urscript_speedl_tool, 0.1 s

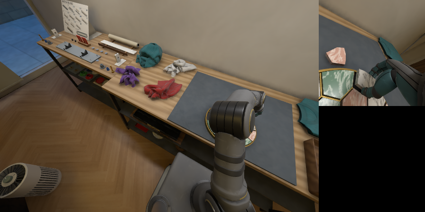R 510 579 338, 0 100 0, 99 0 12, 36, tips 12 15 105, 18 63 105, 4 65 105. Base. Camera 636, 0 82 57, 100 0 0

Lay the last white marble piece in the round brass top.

speedl(in_tool([-0.007, 0.004, -0.001, 0.17, 0.02, -0.08]), a=5)
rq_move(189)
set_thumb([0.000, 0.000, 0.000])
set_index([0.000, 0.000, 0.000])
set_middle([0.000, 0.000, 0.000])
set_base([0.000, 0.000, 0.00])
